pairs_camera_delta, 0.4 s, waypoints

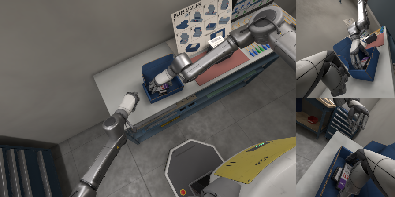R 84 -62 947, 7 36 93, -96 28 -4, 104, tips 9 -10 133, 25 113 134, 7 113 135, -11 113 131. L -58 9 846, 23 -9 97, -28 95 16, 0, tips 22 -48 87, 19 -51 134, 7 -47 81, -11 -43 71. Base. Camera 1786, -7 -36 -93

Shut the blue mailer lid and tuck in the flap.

R: position x=-3 y=-16 z=-44 thumb thumb_x=+0 thumb_y=+0 thumb_z=+0 index index_x=+0 index_y=+1 index_z=+0 middle middle_x=+0 middle_y=+0 middle_z=+0 ring ring_x=+0 ring_y=+0 ring_z=+0 | L: position x=+0 y=+0 z=+0 rotation rx=-0.1 ry=-0.1 rz=+0.0 thumb thumb_x=+0 thumb_y=+0 thumb_z=+0 index index_x=+0 index_y=-1 index_z=+0 ring ring_x=+0 ring_y=+0 ring_z=+0
